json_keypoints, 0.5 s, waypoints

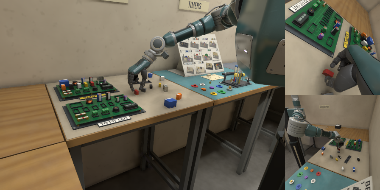R 436 -333 882, 0 0 -100, 73 69 0, 13, tips 15 27 124, 15 67 125, 7 44 74, -10 40 66, -21 39 59. Base. Camera 204 437 1178, 24 -90 -38, -96 -27 5
{"arm": {"points": [436.1, -332.8, 1002.5, 424.2, -344.8, 882.5, 448.4, -322.0, 882.4], "thumb": [15.2, 26.8, 123.9], "index": [15.3, 66.6, 125.1], "middle": [6.6, 43.6, 74.5], "ring": [-9.6, 40.4, 65.8], "little": [-21.3, 39.4, 59.3]}, "base": [0.0, 0.0, 0.000]}

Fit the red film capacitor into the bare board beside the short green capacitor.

{"arm": {"points": [437.8, -332.0, 1002.6, 425.8, -344.2, 882.6, 450.1, -321.2, 882.5], "thumb": [15.4, 26.6, 124.0], "index": [14.8, 65.9, 125.0], "middle": [6.5, 43.6, 74.5], "ring": [-9.6, 40.4, 65.2], "little": [-20.9, 39.4, 58.5]}}
